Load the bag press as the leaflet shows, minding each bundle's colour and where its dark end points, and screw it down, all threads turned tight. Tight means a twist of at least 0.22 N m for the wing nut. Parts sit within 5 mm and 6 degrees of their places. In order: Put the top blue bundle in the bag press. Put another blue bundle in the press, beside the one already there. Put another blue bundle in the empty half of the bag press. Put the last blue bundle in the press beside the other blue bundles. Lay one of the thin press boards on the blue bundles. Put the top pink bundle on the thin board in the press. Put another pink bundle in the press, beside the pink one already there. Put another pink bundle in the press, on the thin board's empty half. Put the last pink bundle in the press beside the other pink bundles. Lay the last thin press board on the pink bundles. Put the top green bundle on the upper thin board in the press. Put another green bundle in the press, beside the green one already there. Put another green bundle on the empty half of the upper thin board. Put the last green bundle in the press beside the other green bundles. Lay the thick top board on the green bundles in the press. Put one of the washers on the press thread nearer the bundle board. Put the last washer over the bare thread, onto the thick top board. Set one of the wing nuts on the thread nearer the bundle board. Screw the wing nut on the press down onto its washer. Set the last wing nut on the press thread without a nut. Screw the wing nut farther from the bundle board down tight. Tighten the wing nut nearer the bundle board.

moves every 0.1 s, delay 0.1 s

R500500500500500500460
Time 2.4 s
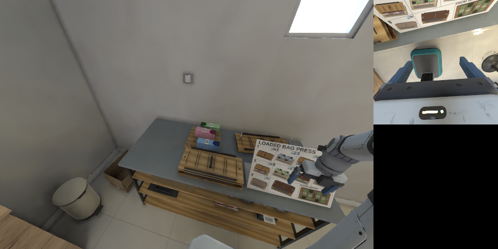C537 R621634321500600500592500461110e565522269 E522537

R493501506500497500460
R482503514500492500460
R467505526500484500460
R455506535500476500500
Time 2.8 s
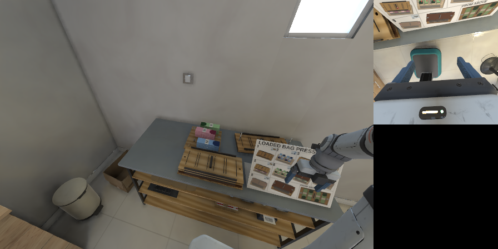C536 R614635326500600500596500471089e563522270 E522537

R447508540500468500500
R444509542500463500500
R444509542500461501500
R445509543501459501500
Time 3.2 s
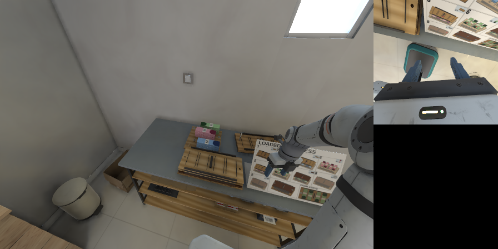C536 R593638342501600499598499519067e559523278 E522537

R445509543501459501500
R444510543501459501500
R444511543500460501500
R445512543500462500500
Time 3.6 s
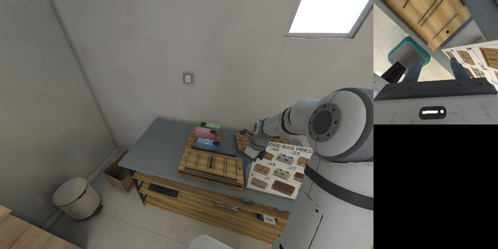C536 R574642357500600500578500563067e555526285 E522537

R445513542501467500500
R445515542501472501500
R447519541500481501500
R450524540500490501500
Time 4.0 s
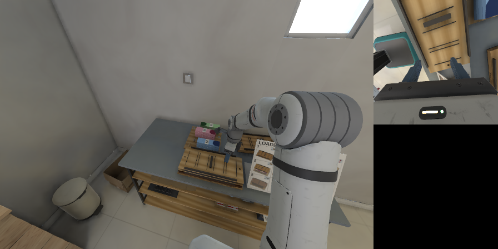C536 R550648376500600499542500591067e545534302 E522537

R461528531
R477529518
R491522507
R498511502
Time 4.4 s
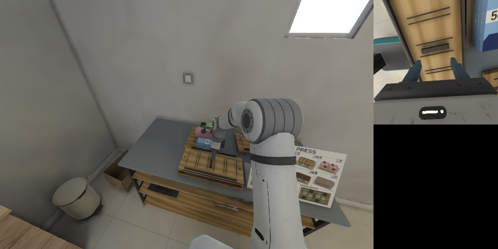C537 R539659385500600499539501592067e541542313 E522537

hold
R500500500
hold
B501500498
B506500488
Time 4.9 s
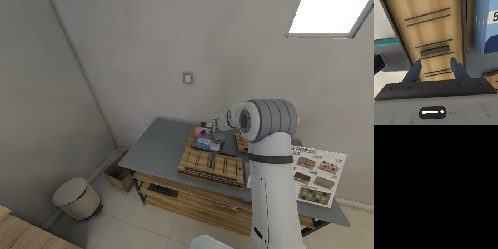C537 R539660385500600500539500592067e541542313 E522537

B515500470
R502501501500501500500 B525499448
R503501501 B532498429
B535497418
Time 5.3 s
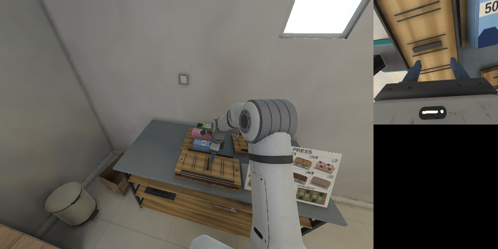C536 R539660385500600500540500592067e543542315 E522537

R501500500 B534496418
R501500500 B528495426
B518494448
R499499499 B508491478
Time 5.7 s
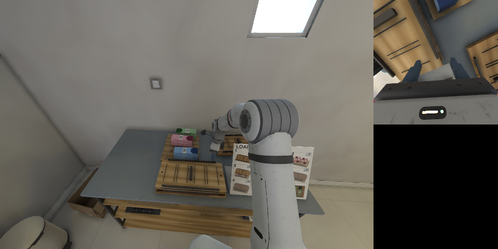C537 R540660385500600500540500592067e541542313 E522537

hold
R497498498
hold
hold
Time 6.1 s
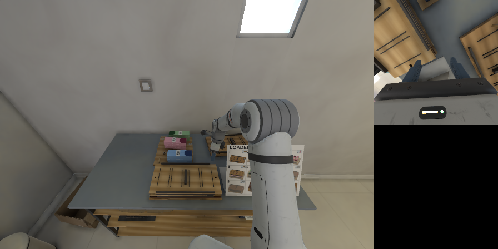C536 R539660385500600500540500592067e541542313 E522537

hold
hold
hold
B501500502
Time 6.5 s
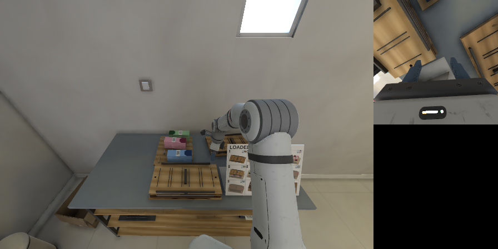C537 R539660385500600500540500592067e541542313 E522537

B506500511
B516500527
R500501502 B526501550
R499502502 B533502574
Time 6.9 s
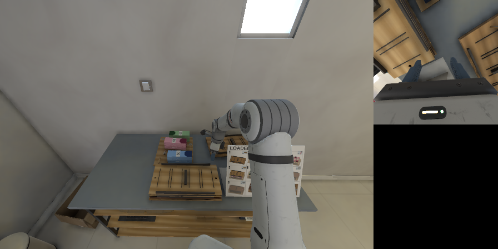C537 R539660385500600500540500592067e540542313 E522537

R497499499 B538504593
B541507602
R498501501 B542509606
B539510599
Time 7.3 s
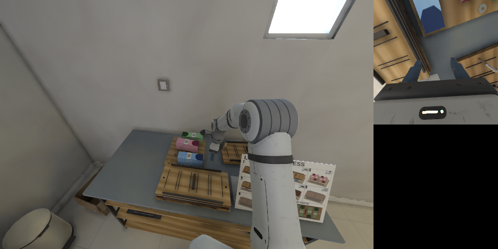C537 R538660385500600500540500592067e540542312 E522537

B537514578
R501502502 B529516553
R502501500 B516514530
R502497497
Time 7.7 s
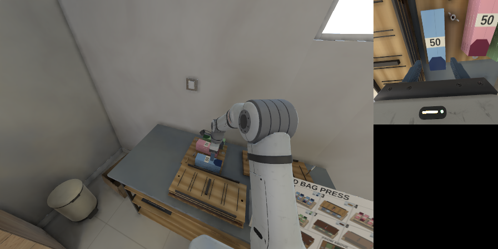C537 R538660385500600500540500592067e540542313 E522537

R502499499
hold
hold
hold
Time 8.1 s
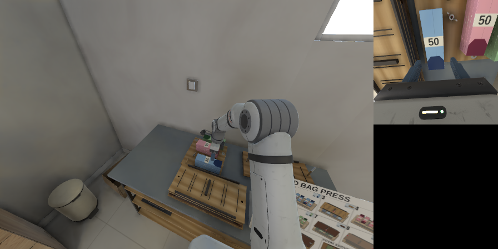C537 R539660385500600500540500592067e540542313 E522537

hold
hold
hold
hold
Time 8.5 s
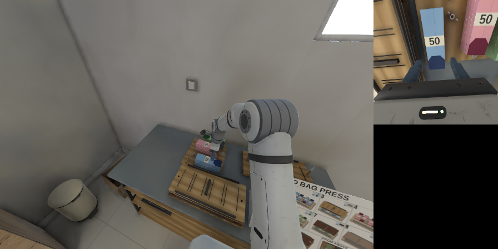C537 R539660385500600500540500592067e541542313 E522537

B500500500 E494503
E473514
E441530
E409546
E391555
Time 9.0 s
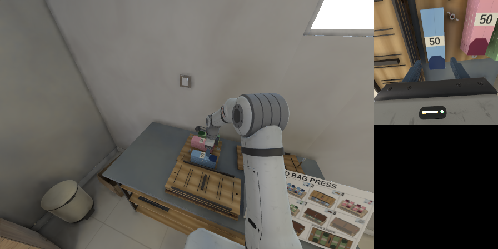C540 R520658390500600500529500596067e530541319 E515540

E395553
E420540
hold
hold
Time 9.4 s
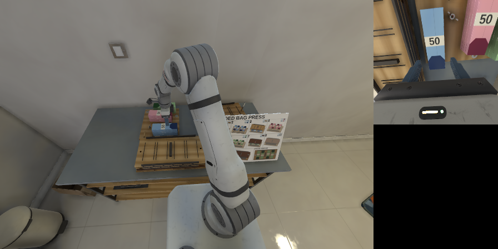C552 R455655389500600500489500599067e493537328 E492552

hold
hold
hold
hold
hold
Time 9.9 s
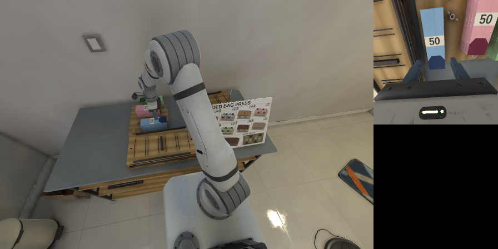C553 R448654388500600500484500599067e489537328 E490553

R498511500
R497522499
R496528499
R497524499
R498514500
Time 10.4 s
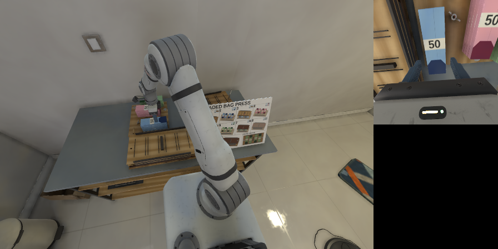C553 R447663388500600500484500599067e485541332 E490553

hold
hold
hold
R500500499
R500501499
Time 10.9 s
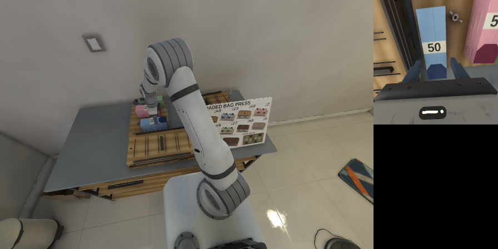C553 R447665388500600500484500599067e485542332 E490553

R500505499
R500510500
R500513500
R500512500500499500480
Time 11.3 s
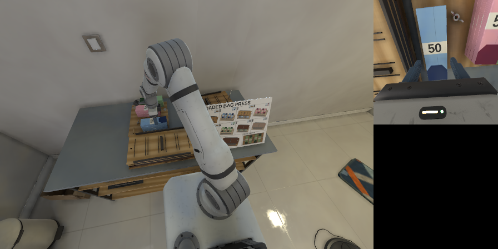C553 R447668387500600500484500599067e484544333 E490553

R500507500
R500504500
hold
hold
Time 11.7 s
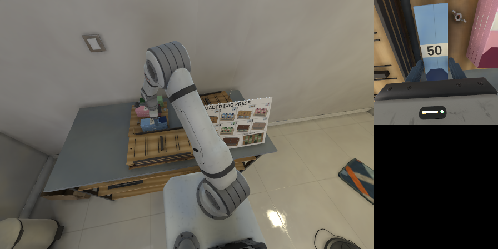C553 R447671388500600500483500599054e483545334 E490553

hold
hold
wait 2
R500489500
R501477500
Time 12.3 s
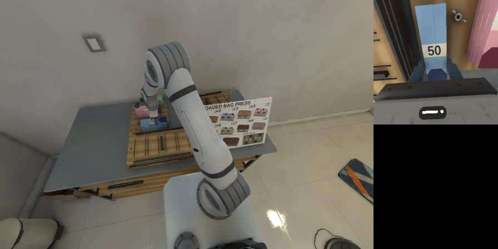C553 R447670387500600500483500599049e484544334 E490553

R504462503
R509454506500501500500
R520452514500503500500
R532457520500508500500
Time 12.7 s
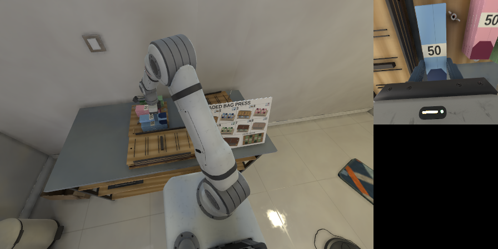C553 R449655389500600500484500599049e490537329 E490553

R543468528500520500500
R547478531500534500500
R550488533499544499500
R550493533499548499500
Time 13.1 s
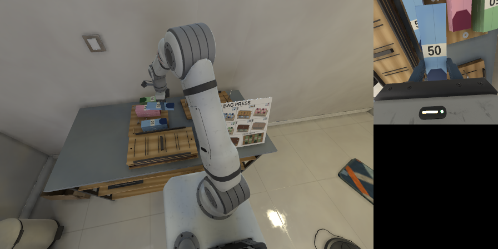C553 R464644398500600500509500600049e498534329 E490553

R551498533500550500500
R550500533501551500500
R551502533500549500500
R551504534500544499500
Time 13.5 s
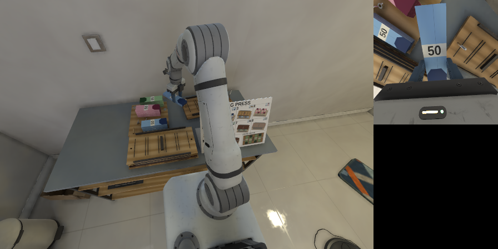C553 R486643413500600500576500564049e509537337 E490553

R550510532500532499500
R545513530501520500500
R533517521501509500500
R520517513500503500500
